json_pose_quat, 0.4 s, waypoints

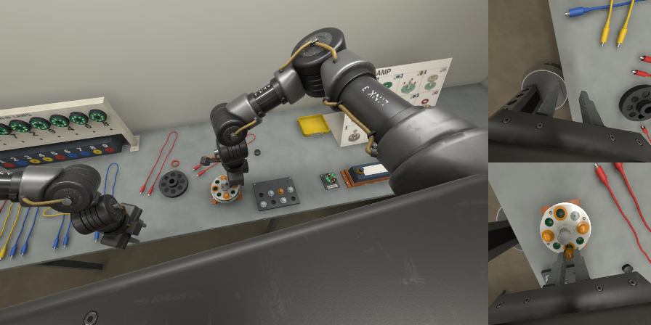R 421 -66 881, 0 0 -100, 100 -8 0, 16. L 329 270 872, 0 0 -100, 89 -45 0, 38. Base. Head -15 60. Camera 115 -17 1543, 48 -13 -87, -26 -97 0
{"right": {"position": [0.421, -0.066, 0.881], "rotation": [0.002, 0.734, 0.679, 0.002], "gripper": 0.016}, "left": {"position": [0.329, 0.270, 0.872], "rotation": [0.000, -0.851, -0.525, 0.001], "gripper": 0.038}, "base": [0.000, 0.000, 0.000], "head": [-0.263, 1.046]}

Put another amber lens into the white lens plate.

{"right": {"position": [0.421, -0.066, 0.860], "gripper": 0.012}, "left": {"position": [0.328, 0.270, 0.872]}}
